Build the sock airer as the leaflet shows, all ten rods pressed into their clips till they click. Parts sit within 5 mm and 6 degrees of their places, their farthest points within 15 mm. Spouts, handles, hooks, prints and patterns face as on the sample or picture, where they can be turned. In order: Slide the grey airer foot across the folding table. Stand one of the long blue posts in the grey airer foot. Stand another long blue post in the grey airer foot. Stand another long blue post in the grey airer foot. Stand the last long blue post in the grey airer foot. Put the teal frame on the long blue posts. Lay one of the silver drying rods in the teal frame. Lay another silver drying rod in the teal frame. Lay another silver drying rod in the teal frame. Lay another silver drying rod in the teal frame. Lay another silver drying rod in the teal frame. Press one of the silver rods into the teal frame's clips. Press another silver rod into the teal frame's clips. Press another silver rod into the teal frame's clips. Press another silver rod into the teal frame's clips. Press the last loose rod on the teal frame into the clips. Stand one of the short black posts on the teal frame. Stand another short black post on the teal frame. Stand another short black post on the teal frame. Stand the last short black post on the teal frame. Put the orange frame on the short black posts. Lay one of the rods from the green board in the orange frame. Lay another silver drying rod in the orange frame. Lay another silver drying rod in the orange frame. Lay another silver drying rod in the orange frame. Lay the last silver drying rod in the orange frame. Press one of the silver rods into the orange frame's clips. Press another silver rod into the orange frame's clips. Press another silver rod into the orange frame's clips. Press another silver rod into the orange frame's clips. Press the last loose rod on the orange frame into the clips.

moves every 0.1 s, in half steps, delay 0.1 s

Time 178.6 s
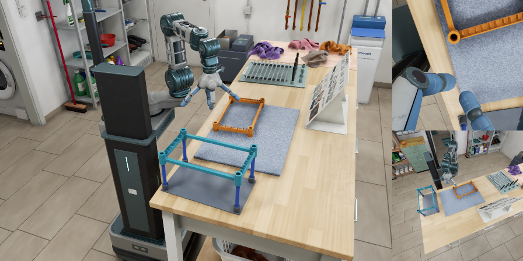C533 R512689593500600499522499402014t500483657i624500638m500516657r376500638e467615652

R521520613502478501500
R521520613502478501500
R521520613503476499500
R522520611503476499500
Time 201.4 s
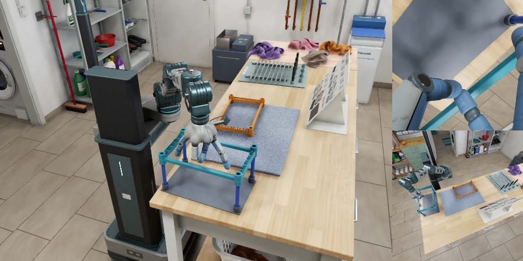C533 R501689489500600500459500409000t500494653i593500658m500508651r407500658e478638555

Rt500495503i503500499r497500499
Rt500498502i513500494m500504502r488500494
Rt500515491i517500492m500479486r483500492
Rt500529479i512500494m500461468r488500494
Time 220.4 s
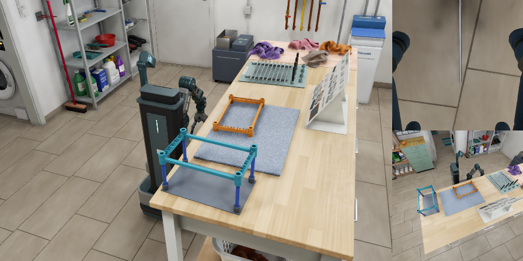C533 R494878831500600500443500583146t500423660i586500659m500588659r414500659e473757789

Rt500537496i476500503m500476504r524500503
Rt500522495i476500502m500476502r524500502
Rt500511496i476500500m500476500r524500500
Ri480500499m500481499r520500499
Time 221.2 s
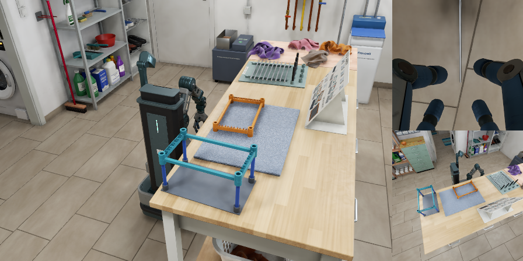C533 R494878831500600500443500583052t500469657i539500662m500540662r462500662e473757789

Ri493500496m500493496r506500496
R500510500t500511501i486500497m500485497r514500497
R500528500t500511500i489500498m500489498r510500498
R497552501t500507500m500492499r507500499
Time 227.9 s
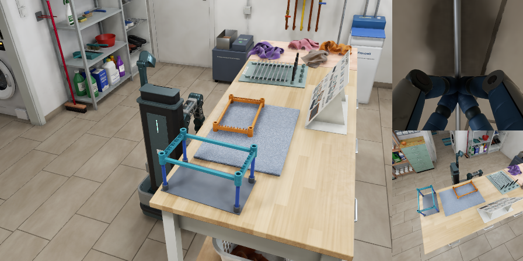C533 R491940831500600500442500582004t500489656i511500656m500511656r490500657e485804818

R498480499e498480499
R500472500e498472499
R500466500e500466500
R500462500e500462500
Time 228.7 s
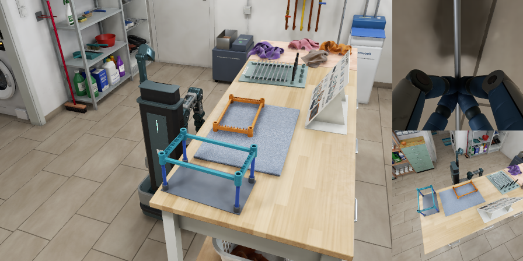C533 R491926831500600500443500582004t500489656i511500656m500511656r490500657e485788817

R498490499e501488503
R502488501e502488501
R502480501e502480501
R500474500e500474500
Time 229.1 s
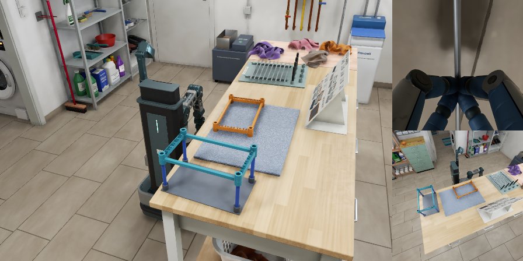C533 R491922831500600500442500582004t500489656i511500656m500511656r490500657e485785818

R500472500e500470500
R498472499
Re500482500
R500480500e500480500
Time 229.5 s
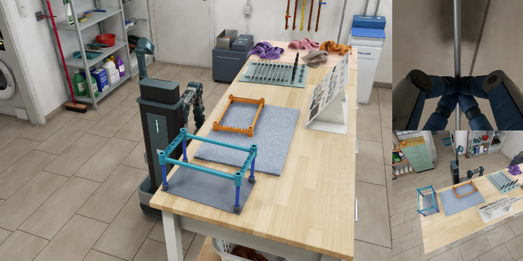C533 R491916831500600500442500582004t500489656i511500656m500511656r490500657e485780818

R502472501e500472500
R502464501e502462501
R500458500e502458501
Re500476500
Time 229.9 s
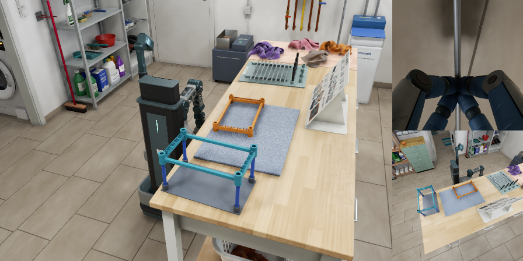C533 R491910831500600500442500582004t500489656i511500656m500511656r490500657e485773818

R500482500e498482499
R498472499e498472499
R500470500e500470500
R501472498e500472500
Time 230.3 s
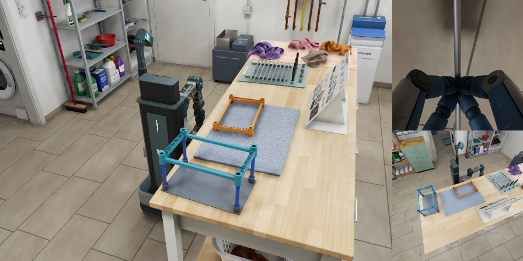C533 R491904831500600500442500582004t500489656i511500656m500511656r490500657e485768818

R502464501e502464501
R500458500
Re500476500
R500486500e500486500
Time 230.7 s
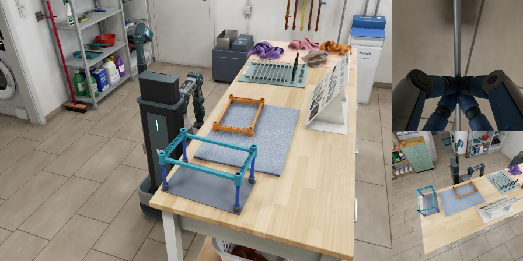C533 R491897831500600500442500582004t500489656i511500656m500511656r490500657e485761818

R499486502
R500490500e500488500
R500486500e500484500
R500478500e500478500
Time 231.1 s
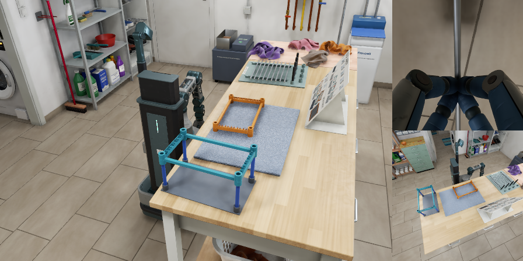C533 R491895831500600500442500582004t500489656i511500656m500511656r490500657e485759818

R500478500e500478500
R500478500e500478500
R500476500e500476500
R500476500e500474500
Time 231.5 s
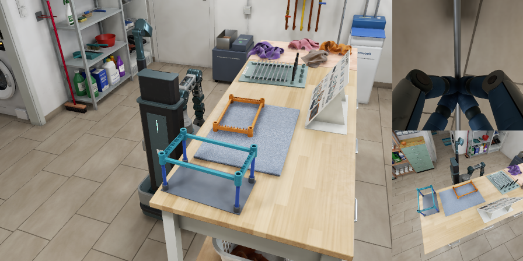C533 R491890831500600500442500582004t500489656i511500656m500511656r490500657e485754818

R500476500e500476500
R500476500e500474500
R500474500e500474500
R500476500e500474500
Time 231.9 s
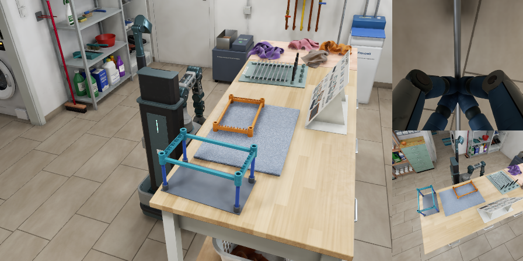C533 R491885831500600500442500582004t500489656i511500656m500511656r490500657e485748818

R500476500e500476500
R500480500e500478500
R500478500e500478500
R500476500e500476500
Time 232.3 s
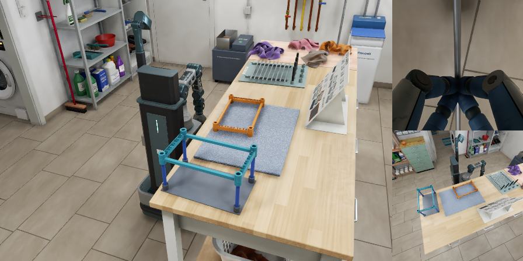C533 R491881831500600500442500582004t500489656i511500656m500511656r490500657e485744818

R502476501e503476502
R500486500e500486500
R501490498e499488497
R500482500e498482499
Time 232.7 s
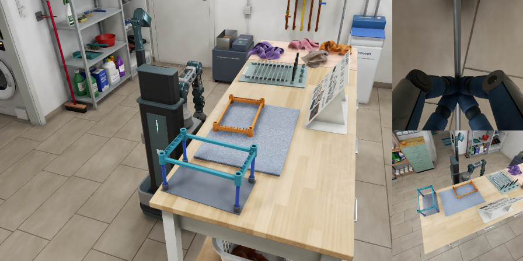C533 R491877831500600500442500582004t500489656i511500656m500511656r490500657e485740818

R500468500e500468500
R498470499
Re500486500
R500490500e500490500
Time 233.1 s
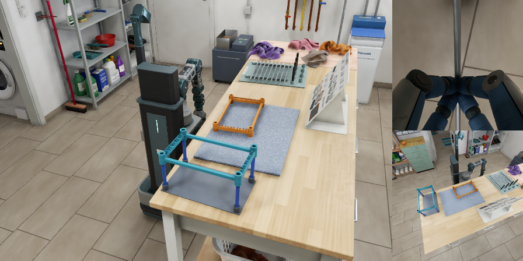C533 R491872831500600500443500582004t500489656i511500656m500511656r490500657e485736818

R500490500e500490500
R502490501e500490500
R500478500e500478500
R500470500e500470500
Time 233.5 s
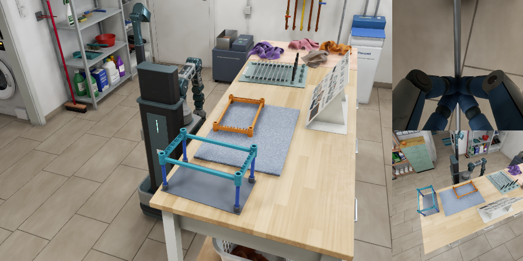C533 R491869831500600500442500582004t500489656i511500656m500511656r490500657e485732818

R500474500e500474500
R502478501e500478500
R500468500e500468500
R500468500e500468500
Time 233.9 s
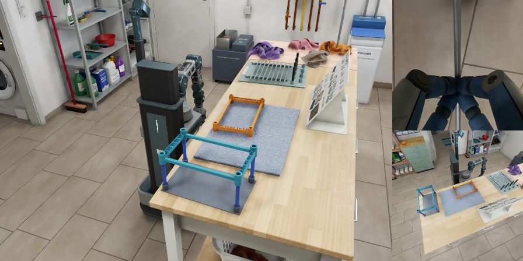C533 R491864831500600500442500582004t500489656i511500656m500511656r490500657e485727818

R500470500e500470500
R500470500e500470500
R500470500e500468500
R500472500e500472500
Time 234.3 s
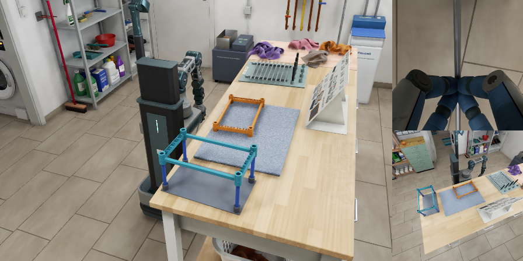C533 R491857831500600500442500582004t500489656i511500656m500511656r490500657e485720818

R500474500e500472500
R500474500e500472500
R500474500e500474500
R500474500e500474500
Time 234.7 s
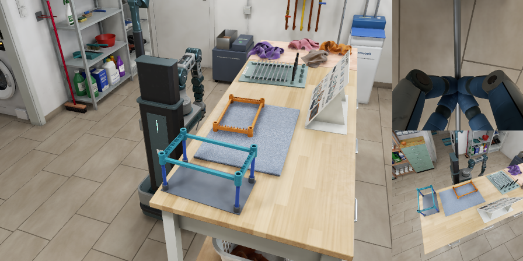C533 R491851831500600500442500582004t500489656i511500656m500511656r490500657e485715818

R500474500e500474500
R500474500e500474500
R500476500e500476500
R500478500e500478500
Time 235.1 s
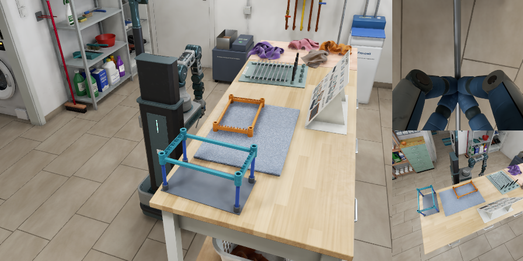C533 R491846831500600500442500582004t500489656i511500656m500511656r490500657e485709818

R500480500e500478500
R500480500e500478500
R500480500e500480500
R500484500e500484500
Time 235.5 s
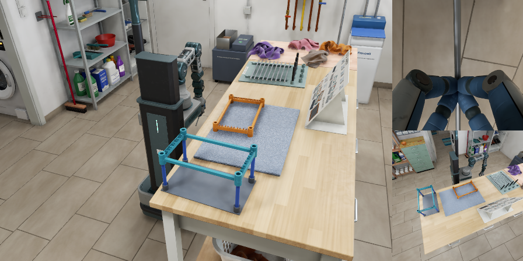C533 R491842831500600500442500582004t500489656i511500656m500511656r490500657e485705818

Re500490500
hold
Re500498500
hold
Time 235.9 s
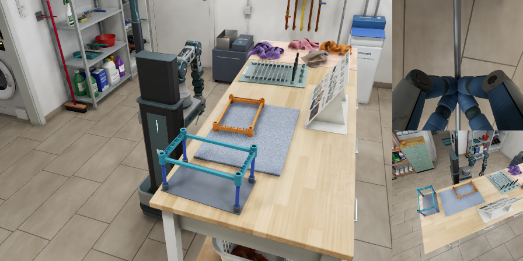C533 R491840831500600500442500582004t500489656i511500656m500511656r490500657e485704818

Re500498500
Re500498500
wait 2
R500498500
R500490500e500490500
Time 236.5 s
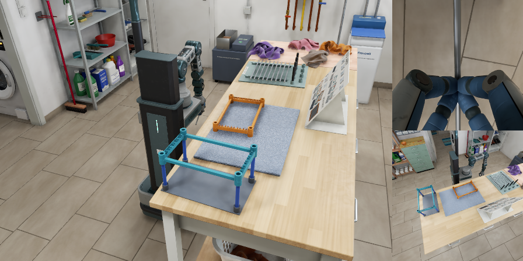C533 R491840831500600500442500582004t500489656i511500656m500511656r490500657e485704818

R500478500e500476500
R500464500e500462500
R500452500
R500464500e499464497
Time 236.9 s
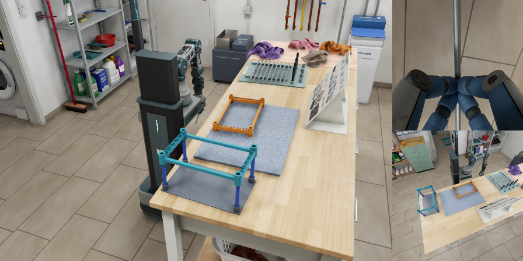C533 R491835831500600500442500582004t500489656i511500656m500511656r490500657e485697818

R500478500e500476500
R500474500
R503480499e503480502
R501476498e502478501
